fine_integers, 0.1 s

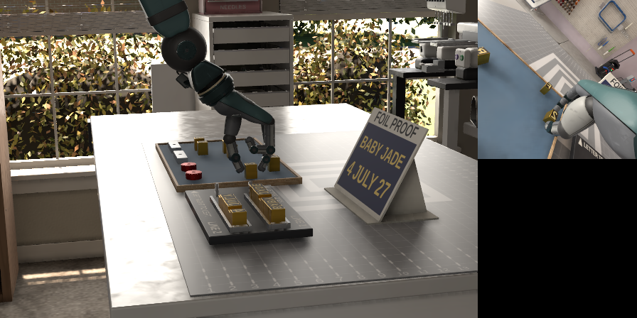R 75 -632 35, 0 0 -100, 0 -100 0, 12, tips 15 27 124, 15 66 125, 7 44 74. Base. Camera -1258 -361 348, 96 -18 -22, -19 -98 -2
7494,-63232,3550,-31391,-43,28,1238,1508,2738,12402,1486,6602,12542,658,4350,7377,0,0,0

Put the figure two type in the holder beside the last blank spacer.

7504,-63276,3454,-31397,-39,27,766,1508,3038,12402,1586,6102,12542,653,4358,7396,-17,0,-2
